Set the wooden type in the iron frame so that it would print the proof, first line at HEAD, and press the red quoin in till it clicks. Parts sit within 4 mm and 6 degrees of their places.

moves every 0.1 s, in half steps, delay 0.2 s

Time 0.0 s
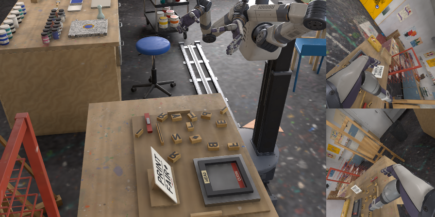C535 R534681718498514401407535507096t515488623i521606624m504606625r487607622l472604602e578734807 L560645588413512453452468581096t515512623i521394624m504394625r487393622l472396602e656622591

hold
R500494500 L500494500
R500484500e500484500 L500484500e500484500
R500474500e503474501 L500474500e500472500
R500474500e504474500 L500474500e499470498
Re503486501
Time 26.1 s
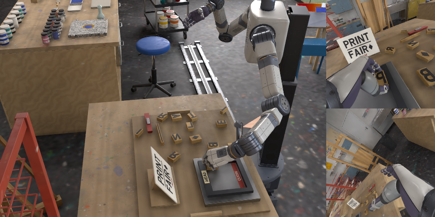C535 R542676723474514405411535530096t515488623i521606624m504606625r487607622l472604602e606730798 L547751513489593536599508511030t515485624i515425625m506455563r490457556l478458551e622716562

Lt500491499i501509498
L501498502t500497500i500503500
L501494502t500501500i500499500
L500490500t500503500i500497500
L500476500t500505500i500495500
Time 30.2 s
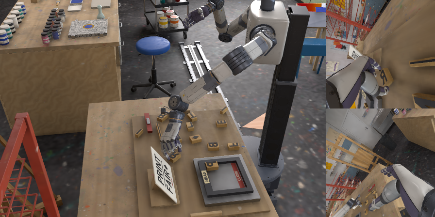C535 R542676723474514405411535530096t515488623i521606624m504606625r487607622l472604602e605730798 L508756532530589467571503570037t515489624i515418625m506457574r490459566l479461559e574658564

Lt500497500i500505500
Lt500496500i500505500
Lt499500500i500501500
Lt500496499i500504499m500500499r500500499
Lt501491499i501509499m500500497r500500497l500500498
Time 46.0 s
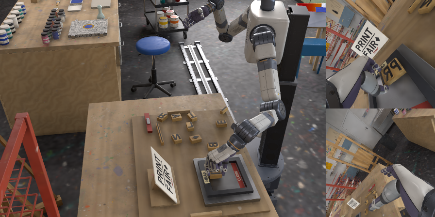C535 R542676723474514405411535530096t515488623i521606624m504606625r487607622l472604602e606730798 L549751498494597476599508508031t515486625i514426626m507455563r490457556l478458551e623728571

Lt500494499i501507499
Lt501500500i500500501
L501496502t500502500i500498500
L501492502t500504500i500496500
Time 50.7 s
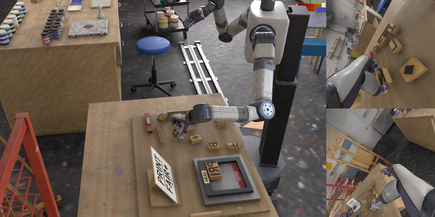C535 R542676723474514405411535530096t515488623i521606624m504606625r487607622l472604602e606730798 L513751562459590488532502405029t515485624i515425625m507457568r490460560l479461555e610727571

L552470394502444499500
L554482391500440500500
L554494391500438500500t501488498m500499498r499499499l500499499
L554498391497436499500
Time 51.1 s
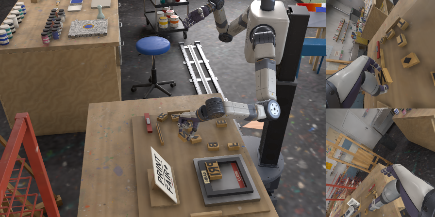C535 R542676723474514405411535530096t515488623i521606624m504606625r487607622l472604602e606730798 L522740545464590477558503418029t515485624i515425625m507457565r490459558l479460552e616726569

L553500389499436498500
L552504390499436498500m500499500r500499499l500499499
L550510388500436500500
L550514391498438501500
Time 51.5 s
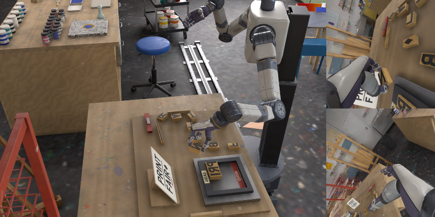C535 R542676723474514405411535530096t515488623i521606624m504606625r487607622l472604602e606730798 L534739523477591464587503450030t515485624i515425625m507456563r490458557l478459552e623727570

L547516398497442499500
L541518411497450499500
L530522434497464499500
L519524455497478499500
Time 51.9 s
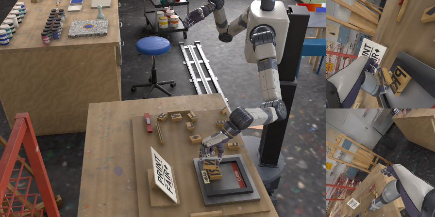C535 R542676723474514405411535530096t515488623i521606624m504606625r487607622l472604602e606730798 L545741501493591458600503491030t515485624i515425625m507455563r490458556l478458551e624727570

L508518479499490498500
hold
hold
hold
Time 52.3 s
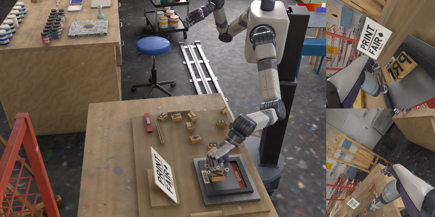C535 R542676723474514405411535530096t515488623i521606624m504606625r487607622l472604602e606730798 L550745491501590457600503509030t515485624i515425625m507455563r490458556l478458551e623727570

L501506497498500501500
L501510494
L502516496
L502518499
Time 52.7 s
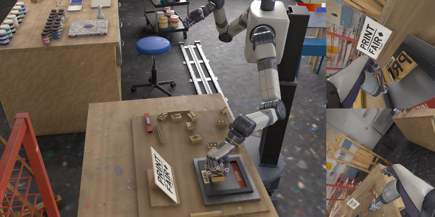C535 R542676723474514405411535530096t515488623i521606624m504606625r487607622l472604602e606730798 L550746491502590457600503509030t515485624i515425625m507455563r490458556l478458551e623727570

L501522502
L498518501
L499512503
L500506504
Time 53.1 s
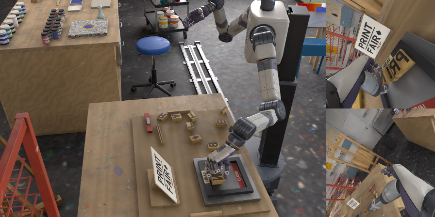C535 R542676723474514405411535530096t515488623i521606624m504606625r487607622l472604602e606730798 L550749491501590457600503509030t515485624i515425625m507455563r490458556l478458551e623728571

L501502506499500506500
L503502505498500508500
L505504504499500510500
L502504503499500510500
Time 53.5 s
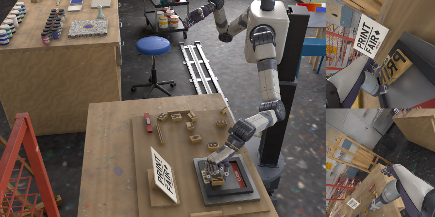C535 R542676723474514405411535530096t515488623i521606624m504606625r487607622l472604602e606730798 L550751491500590456600504509030t515485624i515425625m507455563r490458556l478458551e624729572

hold
hold
hold
L501500502t501494500i501506500
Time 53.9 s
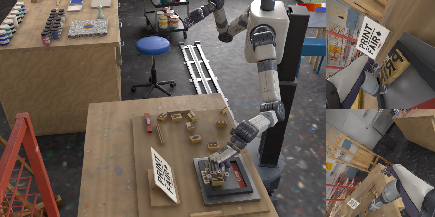C535 R542676723474514405411535530096t515488623i521606624m504606625r487607622l472604602e606730798 L550752492495590456599510509030t515485624i515425625m507455563r490458556l478458551e625732574

L501498502t500499500i500500501
L501496502t500502500i500498500
L501490502t500504500i500496500
L501478502t500506500i500493499m500501503r500501502l500501501
L499466510t500503500m500501507r500503503l501503503
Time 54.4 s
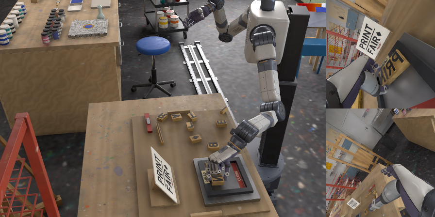C535 R542676723474514405411535530096t515488623i521606624m504606625r487607622l472604602e606730798 L550751492495590456599510509032t514486624i515423626m507455563r490458556l478458551e625732575

L494456536500498500500i500497500m500502507r500501506l500501504
L491456565502496499500m500500506r500501504l501501503
L486464591503494498500m500500504r500500503l500499504
L486476606503492498500m500500503r500500502l501501504e506534536
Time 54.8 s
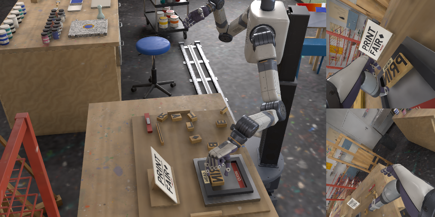C535 R542676723474514405411535530096t515488623i521606624m504606625r487607622l472604602e606730798 L550745495495589456599510509039t514490624i515417625m507456569r490460559l478460554e626731574

L484486614503490498500r500500502l501501504
L482492615503490498500r500500502
L482496615503490498500m500500501r500500502l500500501
L484498614503490498500r500500502
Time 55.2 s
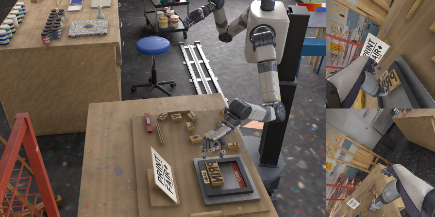C535 R542676723474514405411535530096t515488623i521606624m504606625r487607622l472604602e605730798 L547740515498590457598509515039t514490624i515417626m507457573r490460563l479461558e627737581

L485500616503490498500
L484500614503492498500
L482502615503492498500
L482504615503490498500
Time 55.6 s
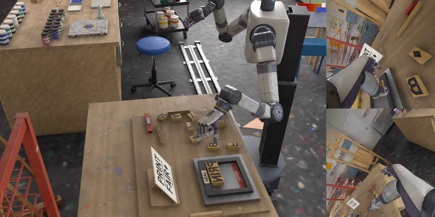C535 R542676723474514405411535530096t515488623i521606624m504606625r487607622l472604602e605730798 L544739538502591458597507522039t514490624i515417626m507457574r490460566l479461559e627743589

L484506614503490498500e472522541
L484506614503490498500
L484506614503490498500
L482510615502490496500
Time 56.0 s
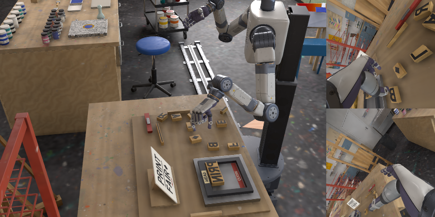C535 R542676723474514405411535530096t515488623i521606624m504606625r487607622l472604602e605730798 L540740561506591460596506529039t514490624i515417626m507457574r490460566l479461559e623747596

L484512614501490497500
L483516612501490497500
L485520604503492498500
L486524594503492498500
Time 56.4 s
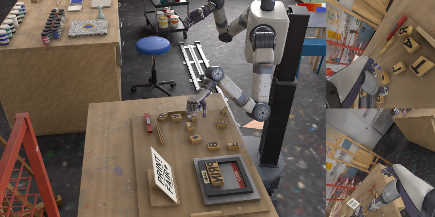C535 R542676723474514405411535530096t515488623i521606624m504606625r487607622l472604602e605730798 L537742584510592462593504535039t514490624i515417626m507457574r490460566l479461559e616751604

L490524570
L495524545
L498516520
hold
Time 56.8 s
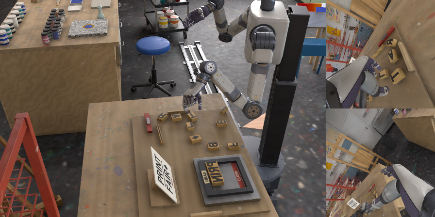C535 R542676723474514405411535530096t515488623i521606624m504606625r487607622l472604602e605730798 L534746603513592463591503540039t514490624i515417626m507457574r490460566l479461559e611754614

L500500500
hold
hold
L500510500499498498500t500495500i500505500
L499520498
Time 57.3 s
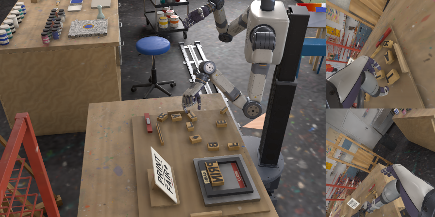C535 R542676723474514405411535530096t515488623i521606624m504606625r487607622l472604602e605730798 L534748605513592463591503540039t514490624i515417626m507457574r490460566l479461559e612754615

L499528498t500495500i500505500
L500528500t500496500i500505500
L500530500t500496500i500506500
L500528500i500506500
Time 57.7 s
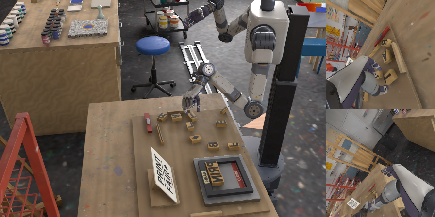C535 R542676723474514405411535530096t515488623i521606624m504606625r487607622l472604602e605730798 L534752605514592463591502541031t515485624i515422626m507457574r490460566l479461559e614754616

L500524500t500496500i500506500
L500520500t500496500i500506500
Lt500496500i500506500
L500504500t500496500i500506500
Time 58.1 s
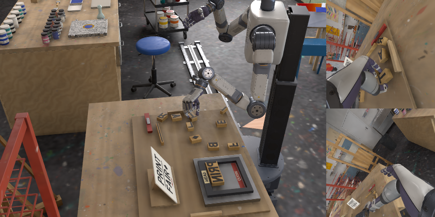C535 R542676723474514405411535530096t515488623i521606624m504606625r487607622l472604602e605730798 L534757605515592463591502541023t515481624i515430626m507457574r490460566l479461559e617755616

Lt500496500i500506500
Lt500499500i500503499
Lt501495499i501507498m500500499r500500499l500500499
Lt501490498i502510497m500500497r500500497l501500497
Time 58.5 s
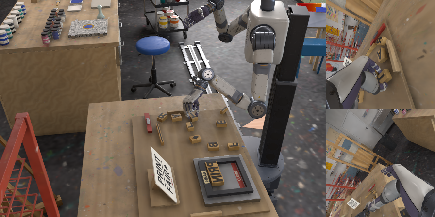C535 R542676723474514405411535530096t515488623i521606624m504606625r487607622l472604602e605730798 L534758605514592463591502541018t515478624i515434626m507457574r490460566l479461559e618755617

Lt501488498i502511497
L499492498m500500497r500500497l501499497
L499476498t501488498i501512497m500500497r500500497
L498460482500508500500m500500497l500500498
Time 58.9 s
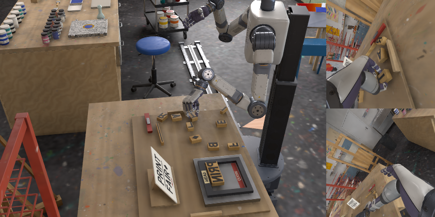C535 R542676723474514405411535530096t515488623i521606624m504606625r487607622l472604602e605730798 L534758605514592463591502541017t515478624i515435625m507457572r490460563l479461557e618755617

L498452459500520500500m500500497r500500497l500500498
L499456427500534500500
L501468403500548500500m500500497r500499497l500499498
L500482387500556500500
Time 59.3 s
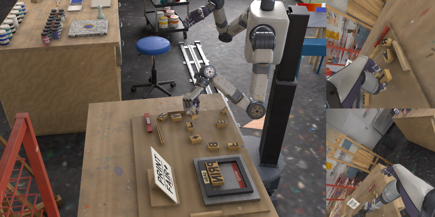C535 R542676723474514405411535530096t515488623i521606624m504606625r487607622l472604602e605730798 L533750600511592462594502533017t515478624i515436626m507456568r490460560l479460554e616754613

L500490382500560500500m500500497l500499498
L500496382501562502500m500500497r500499499
L498500383501560502500
L499506381501560502500m500499499r499499499l500499499
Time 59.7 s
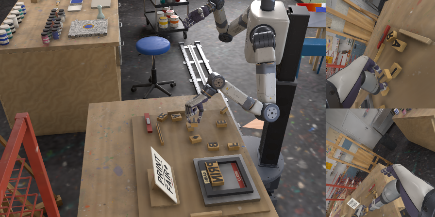C535 R542676723474514405411535530096t515488623i521606624m504606625r487607622l472604602e606730798 L533747578497592460600501495017t515478624i515436626m507456565r490459557l478459552e625747595

L499514381500558500500e518446434
L499524390501552502500
L498538409501540502500r500498499
L499546437500528500500
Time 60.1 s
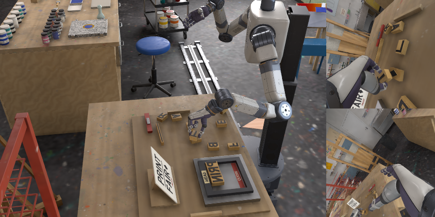C535 R542676723474514405411535530096t515488623i521606624m504606625r487607622l472604602e606730798 L533748554481592465590502456017t515478624i515436626m507456563r490458556l478458551e634735580

L500546469
L499534491
hold
L500504500498500501500
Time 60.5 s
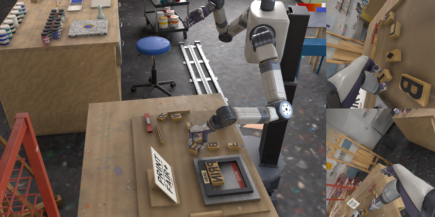C535 R542676723474514405411535530096t515488623i521606624m504606625r487607622l472604602e605730798 L532757543476592469582502442017t515478624i515436626m507455563r490457556l478458551e632731575

hold
hold
Lt501491498i502509497
L501500502t500497499i500503499
L501496502t500501500i500499500
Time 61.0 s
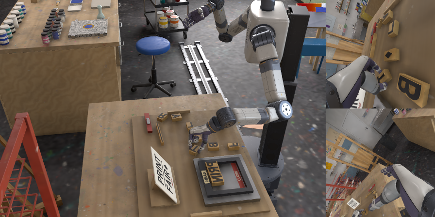C535 R542676723474514405411535530096t515488623i521606624m504606625r487607622l472604602e605730798 L532758543475592469582502442017t515478624i515436626m507455563r490457556l478458551e632732576

L500490500t500503500i500497500
L500476500t500505500i500495500
L498464501502494499500t500516500i500481500m500501505r500502504l500502504
L497456499506476499500t500518500i500477500m500500506l500501503
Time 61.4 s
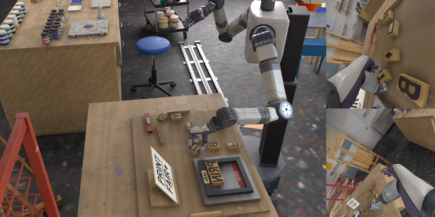C535 R542676723474514405411535530096t515488623i521606624m504606625r487607622l472604602e605730798 L532757543475592469582502442020t515480624i515434626m507455563r490457556l478458551e633732576

L496460498511454498500t500511500i500483500m499500506r500502507l501502505
L496470498512438497500m499500506r500501504l500500503
L496482500511430495500r500500504l500500503
L494490501508424495500m500500503r500500502l500500502e471522521
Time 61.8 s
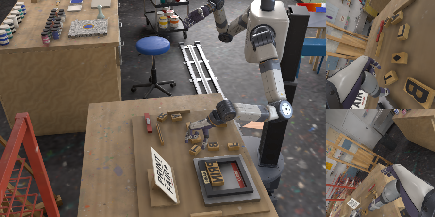C535 R542676723474514405411535530096t515488623i521606624m504606625r487607622l472604602e605730798 L532750543481593469590503456048t514496624i515411626m507456569r490459560l478460554e632731575

L496496500506422494500m500500502r500500502e462524522
L494498499501422494500r500500502l501500501
L494500499496424493500l501500501
L494502499491424494500r500501501
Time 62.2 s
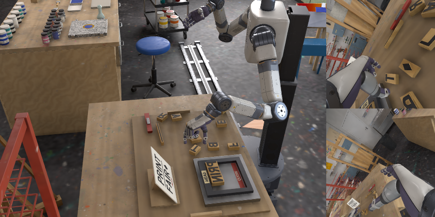C535 R542676723474514405411535530096t515488623i521606624m504606625r487607622l472604602e606730798 L532747543500595470600502505048t515496624i515410626m506456574r490459564l478460558e626735578

L494504499489424493500l500501501
L496506498487430494500
L496506498487440494500
L497508499488456496500
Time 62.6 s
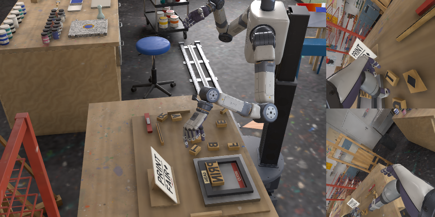C535 R542676723474514405411535530096t515488623i521606624m504606625r487607622l472604602e605730798 L532748543520594472584499555048t515496624i515410626m506456574r490460566l479460559e616738581

L497510499491470496500
L500508500495484496500
L500504500
L502502499500500500500
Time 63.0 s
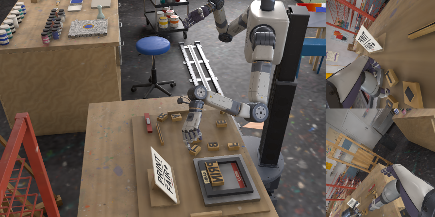C535 R542676723474514405411535530096t515488623i521606624m504606625r487607622l472604602e605730798 L532749542532591473561502579048t515496624i515410626m506456574r490460566l478461559e607738583

hold
L500500500
L500504500t500496500i500503500
L500510500
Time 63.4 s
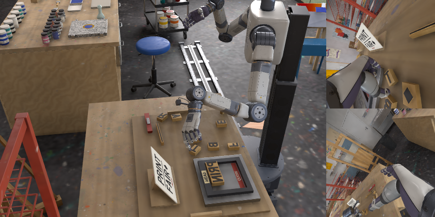C535 R542676723474514405411535530096t515488623i521606624m504606625r487607622l472604602e605730798 L532750542533590473559502581048t515496624i515410626m506456574r490460566l478461559e606738584

L503518501t500496500
L503522501500502500500t500496500i500503500
L501522502t500496500
L500520500t500496500i500503500
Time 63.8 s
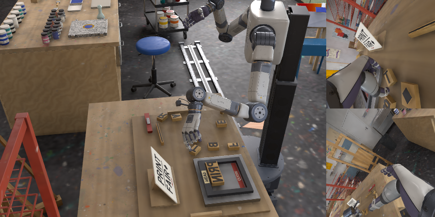C535 R542676723474514405411535530096t515488623i521606624m504606625r487607622l472604602e605730798 L532751542533590473559502581043t515493624i515413626m506456574r490460566l478461559e607739584

L500518500t500496500i500503500
L500518500i500503500
L500512500t500497500i500503500
Lt500497500i500504500
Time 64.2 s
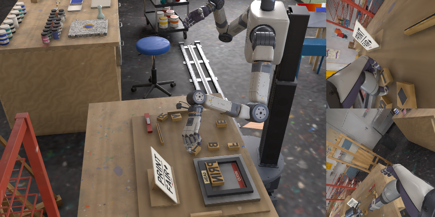C535 R542676723474514405411535530096t515488623i521606624m504606625r487607622l472604602e605730798 L532755543533590473560502580037t515488624i515416626m506456574r490460566l478461559e608740585

Lt500497500i500504500
Lt500496500i500505500
Li500505500
L500498500t501499500i500502500
L500484500t501494499i501506499m500500498r500499499l501500499
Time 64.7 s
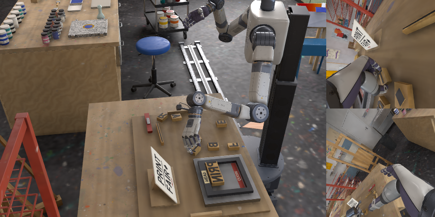C535 R542676723474514405411535530096t515488623i521606624m504606625r487607622l472604602e605730798 L532757543533590473560502580030t514484625i515422626m506456574r490460566l478461559e609740586

L502466496500502500500t501490498i501510498m500500497r500500497l501500497
L506442482500506500500t500488498i501511498m500500497
L511428465500512500500t501487498i501512498m500500497r500500497l501500497
L518434442500522500500m500500497r500500497
